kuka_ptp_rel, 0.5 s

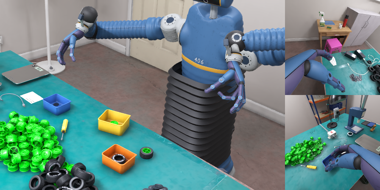R joints 65 66 -32 125 -116 89 -59, 687 -340 252, 39 62 -68, 56 -75 -36, 48, tips 15 37 144, 23 100 142, 6 100 142, -10 99 137. L joints 2 118 26 137 -103 82 -5, 586 389 328, 72 -21 -66, 3 -94 34, 104, tips 9 2 145, 23 -117 140, 6 -118 142, -10 -34 116. Torso joints 223. Camera 1682 962 979, -66 -57 -49, -68 73 7

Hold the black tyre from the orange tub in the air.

R: GRIP(48.3)
L: PTP_REL {A1 0.31, A2 -0.15, A3 -0.05, A4 0.04, A5 0.14, A6 0.16, A7 -0.21}
L: GRIP(90.2)
L: SET_thumb({thumb_x 2.0, thumb_y -12.3, thumb_z 2.3})
L: SET_ring({ring_x 1.5, ring_y 12.5, ring_z -21.4})
